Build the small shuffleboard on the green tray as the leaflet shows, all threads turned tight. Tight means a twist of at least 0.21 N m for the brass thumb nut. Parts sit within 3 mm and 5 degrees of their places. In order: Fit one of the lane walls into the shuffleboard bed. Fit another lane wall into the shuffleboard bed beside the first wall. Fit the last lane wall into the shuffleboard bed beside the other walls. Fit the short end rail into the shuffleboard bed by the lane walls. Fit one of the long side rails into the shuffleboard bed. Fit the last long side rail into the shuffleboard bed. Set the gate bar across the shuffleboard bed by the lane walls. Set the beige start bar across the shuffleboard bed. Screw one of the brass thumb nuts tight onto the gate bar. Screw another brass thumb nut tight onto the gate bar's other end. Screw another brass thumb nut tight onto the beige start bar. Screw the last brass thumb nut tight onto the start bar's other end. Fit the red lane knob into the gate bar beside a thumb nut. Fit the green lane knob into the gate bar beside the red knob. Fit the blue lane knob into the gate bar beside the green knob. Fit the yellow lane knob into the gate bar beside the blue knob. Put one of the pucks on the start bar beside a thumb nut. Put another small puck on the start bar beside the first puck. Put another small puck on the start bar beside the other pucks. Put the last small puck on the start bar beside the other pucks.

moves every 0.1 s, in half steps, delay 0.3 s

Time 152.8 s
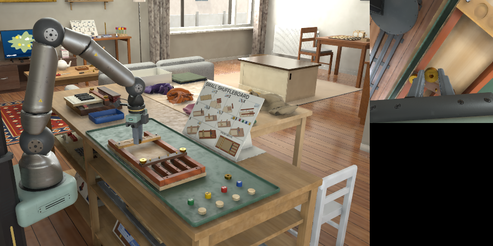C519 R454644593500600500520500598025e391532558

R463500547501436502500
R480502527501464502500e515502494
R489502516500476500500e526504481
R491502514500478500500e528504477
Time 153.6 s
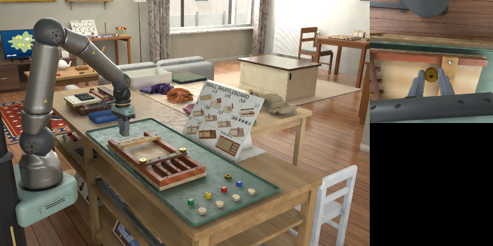C519 R438644613500600500430500571025e392532557

R484504522500470500500e540512483
R475508531500456500500e565522480
R477510532500458500500e567524483
R487504517500478500500e536516491
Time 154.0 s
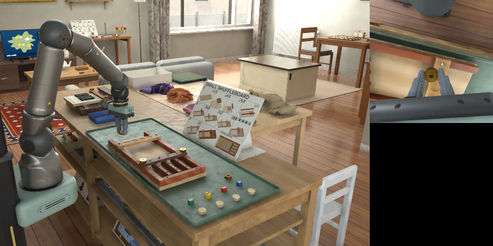C519 R435644617500600500419500558025e398533553

R495500506
hold
hold
R499524498e526510501
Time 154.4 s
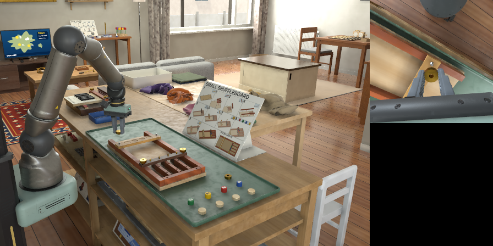C519 R431646623500600499406500535025e410538550

R499546498e550522500
R500548500e554528500
R499538498e546526498
R499528498e533520498
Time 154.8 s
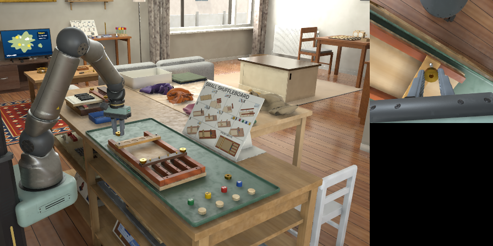C519 R431650623500600499406500535025e412539550

R500518500e523514498
R500508500500498500500
hold
R500504500500500500500
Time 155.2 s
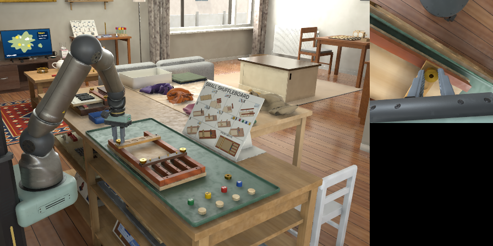C519 R431657623500600500406500535025e423544550

hold
R500504500500508500500
R500504500500544500500
R500504500500584500500
R500504500500602500500
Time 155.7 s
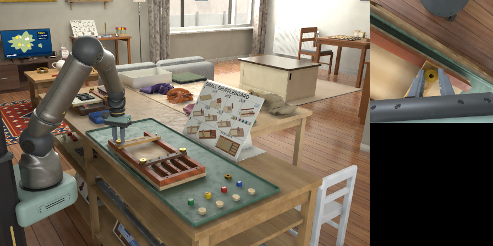C519 R431657623500600500406500534025e424545550

R500504500500606500500
R500504500500606500500
R500504500500606500500
R500504500500606500500
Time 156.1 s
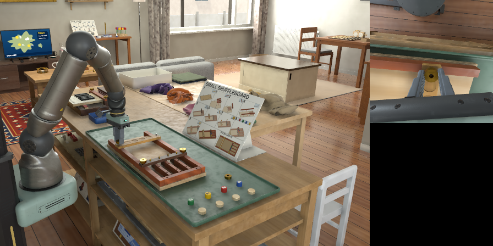C519 R431657622500600500437500577025e417541554

R500504500500606500500
R500504500500606500500
R500504500500606500500
R500504500500606500500
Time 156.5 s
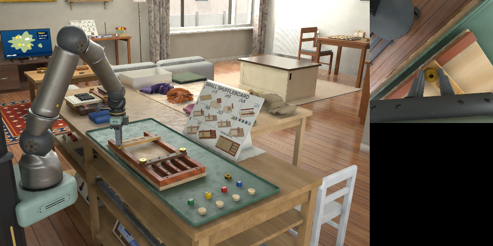C519 R431657622500600500512500599025e409537560

R500504500500606500500
R500504500500606500500
R500504500500606500500
R500504500500606500500
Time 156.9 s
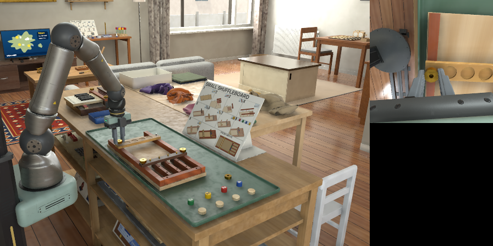C519 R431658622500600500581500559025e403536564

R500504500500606500500
R500504500500606500500
R500504500500606500500
R500504500500606500500e495500506
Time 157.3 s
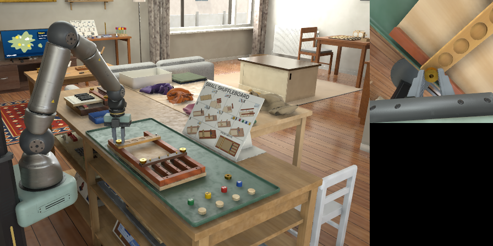C519 R431658622500600500598500483025e399535567

R500504500500606500500
R500504500500606500500
R500504500500606500500
R500504500500604500500
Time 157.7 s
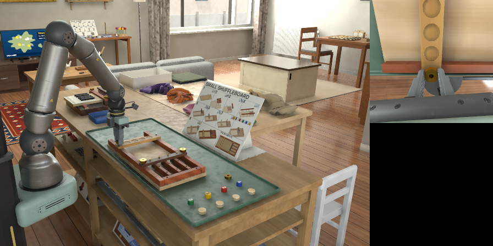C519 R431658622500600500556500417025e397535569

R500504500500604500500
R500502500500606500500
R500502500500608500500
R500502500500606500500
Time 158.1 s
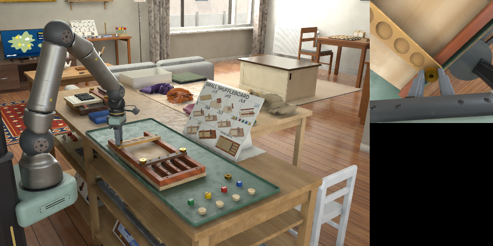C519 R431658622500600500478500402025e394535570

R500502500500606500500
R500502500500606500500
R500502500500606500500
R500502500500606500500
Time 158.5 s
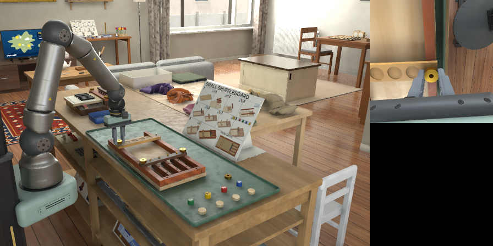C519 R431658622500600500414500448025e392534572

R500502500500598500500
R500502500500560500500e501500502
R500502500500522500500
hold
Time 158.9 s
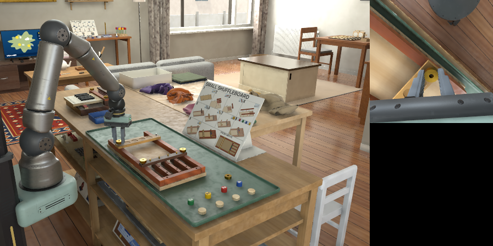C519 R431658623500600500404500526025e390534574

hold
R500502500500500500510
R500502500500500500508
hold
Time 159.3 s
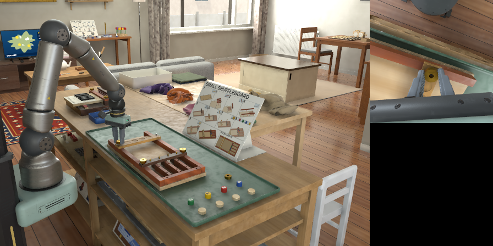C519 R431658622500600500414500551025e390534574

hold
R500500500500492500500
R500498500500456500500
R500498500500418500500
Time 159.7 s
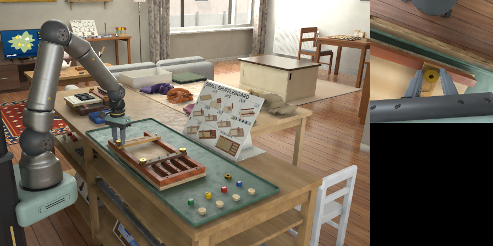C519 R431658622500600500414500551033e390534574

R500498500500402500500
R500498500500400500500
R500498500500400500500
R500498500500400500500
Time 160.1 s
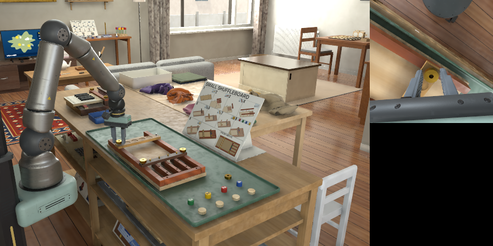C519 R431658622500600500402500520033e391534574

R500498500500398500500
R500498500500398500500
R501498502500400500500
R500498500500400500500
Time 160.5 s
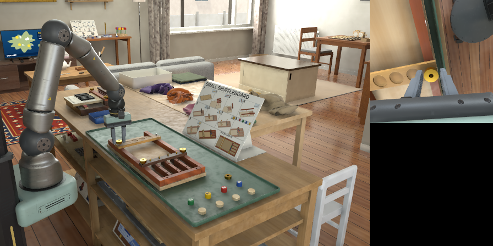C519 R431657622500600500416500446033e392534572

R500498500500398500500
R500498500500398500500e514502489
R500500500498400501500
R500500500498400501500
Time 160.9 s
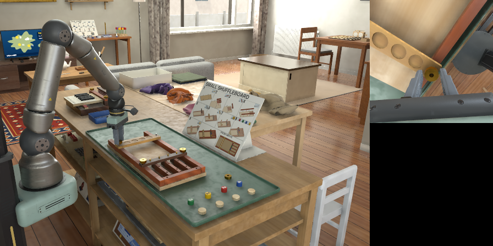C519 R431657622501600500479500402033e393534570

R500500500500400500500
R502500499500400500500
R500502500500398500500
R500502500500398500500
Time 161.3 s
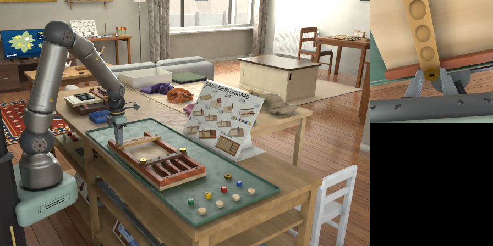C519 R431657623500600500555500416033e396534568

R500500500500400500500
R500500500500400500500
R500500500500398500500
R500500500500398500500e518504484
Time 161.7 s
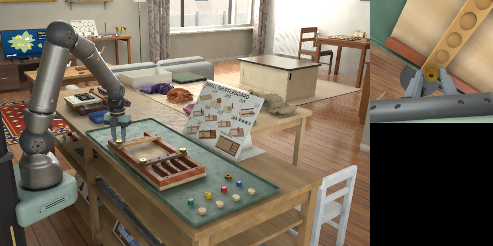C519 R431657622500600500598500480033e398535567

R500500500500400500500
R500500500500400500500
R498500501500400500500
R500502500500398500500
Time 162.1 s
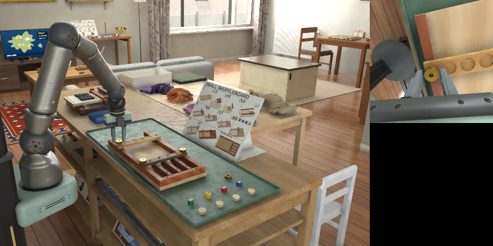C519 R431657623500600500583500555033e401535564

R500502500500398500500
R500502500500400500500e532510479
R500502500500400500500
R502504499500398500500
